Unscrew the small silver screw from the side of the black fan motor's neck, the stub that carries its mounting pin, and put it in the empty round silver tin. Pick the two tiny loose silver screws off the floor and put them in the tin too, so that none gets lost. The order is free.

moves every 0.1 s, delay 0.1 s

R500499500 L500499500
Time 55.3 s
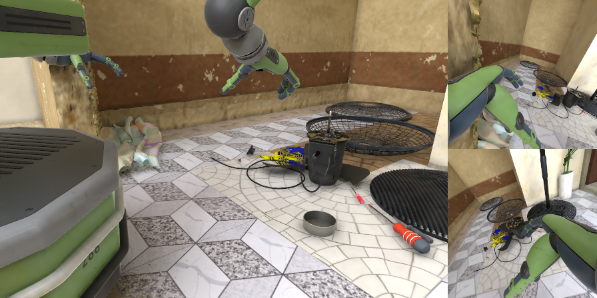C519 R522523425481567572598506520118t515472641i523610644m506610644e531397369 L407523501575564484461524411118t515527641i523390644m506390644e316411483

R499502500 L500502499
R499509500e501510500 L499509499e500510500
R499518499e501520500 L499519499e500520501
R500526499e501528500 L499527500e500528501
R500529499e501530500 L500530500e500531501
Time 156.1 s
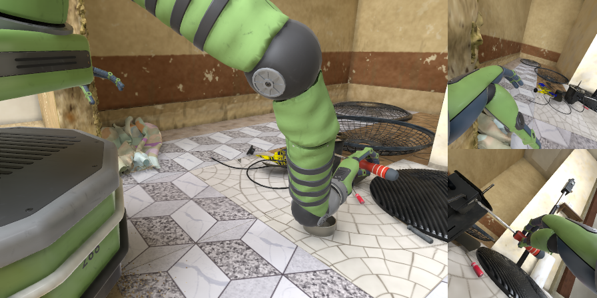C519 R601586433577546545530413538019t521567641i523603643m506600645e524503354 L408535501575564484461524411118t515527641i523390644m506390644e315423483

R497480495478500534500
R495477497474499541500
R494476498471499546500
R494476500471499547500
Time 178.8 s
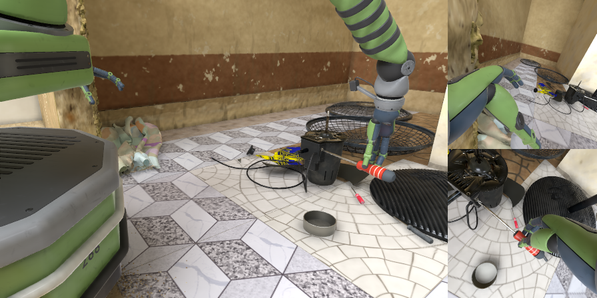C519 R596571431461588472565547560019t521568640i523603643m506600645e533452401 L408535501575564484461524411118t515527641i523390644m506390644e315423483

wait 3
R501498500
R502498498
hold
R501498498
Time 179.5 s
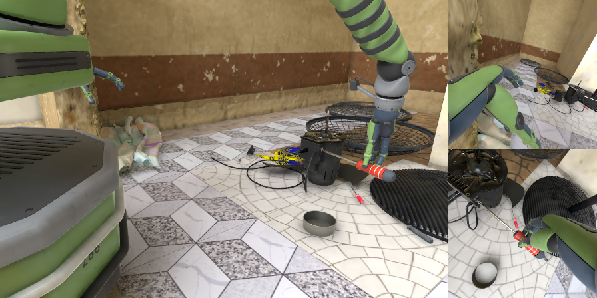C519 R597571431461588472565548559019t521568640i523603643m506600645e533453401 L408535501575564484461524411118t515527641i523390644m506390644e315423483

R500498500
R499498501
R499498502
R498498502
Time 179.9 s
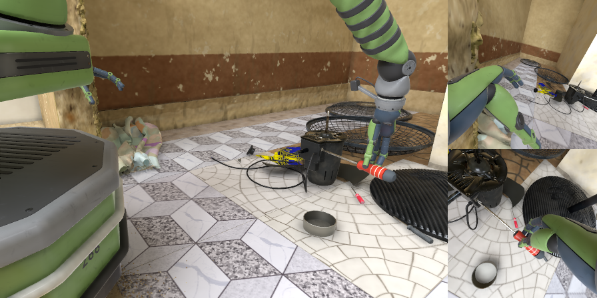C519 R597571431461588472565548560019t521568640i523603643m506600645e533453401 L407535501575564484461524411118t515527641i523390644m506390644e315423483

hold
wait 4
R500498499
R501498498
hold
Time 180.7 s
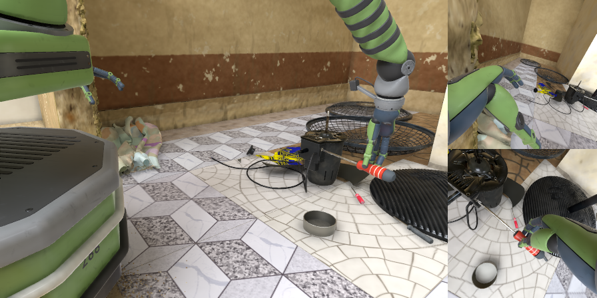C519 R596571431461588472565548559019t521568640i523603643m506600645e533453401 L408535501575564484461524411118t515527641i523390644m506390644e315423483

hold
R500498500
hold
R499498502
hold
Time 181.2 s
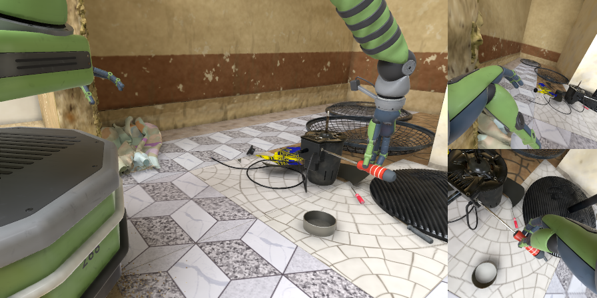C519 R597571431461588472565548560019t521568640i523603643m506600645e533453401 L407535501575564484461524411118t515527641i523390644m506390644e315423483

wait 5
R500498499
R501498498
hold
hold
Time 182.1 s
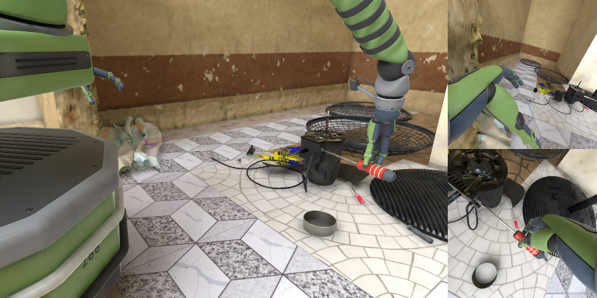C519 R596571431461588472565548559019t521568640i523603643m506600645e533453401 L408535501575564484461524411118t515527641i523390644m506390644e315423483

R500499500
R499499501
R499499502
R499498502
